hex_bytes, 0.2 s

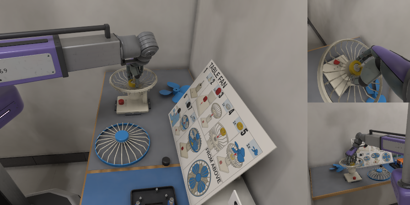R -82 462 753, 1 100 0, -45 1 89, 50, tips 15 15 122, 24 80 123, 7 80 123, -9 31 78, -18 32 70. Camera 596, 1 61 79, 100 -1 0

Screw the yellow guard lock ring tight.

7FD7F780080B7FA2EF74E800800800800800800800800800800800800800800800
